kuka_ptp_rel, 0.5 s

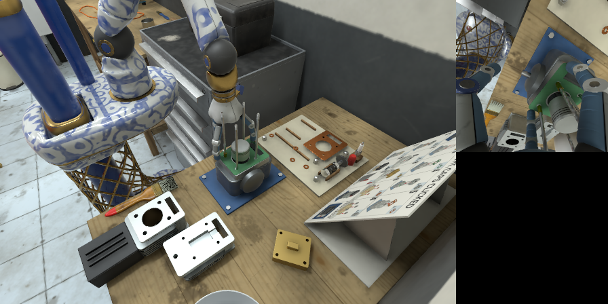R joints 45 29 -30 118 25 37 0, 205 -383 113, 2 -3 -100, -1 -100 3, 121, tips 0 -65 148, 61 35 148, -62 34 148. Torso joints 578. Base. Camera -74 -826 622, 36 58 -73, 82 -56 -4

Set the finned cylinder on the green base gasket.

PTP_REL {A1 -7.09, A2 -10.30, A3 -5.11, A4 5.61, A5 -6.71, A6 3.68, A7 6.88}
GRIP(102.5)
SET_thumb({thumb_x 0.0, thumb_y 5.6, thumb_z 0.0})
SET_index({index_x -5.6, index_y -3.6, index_z -0.3})
SET_middle({middle_x 5.4, middle_y -2.9, middle_z -0.2})
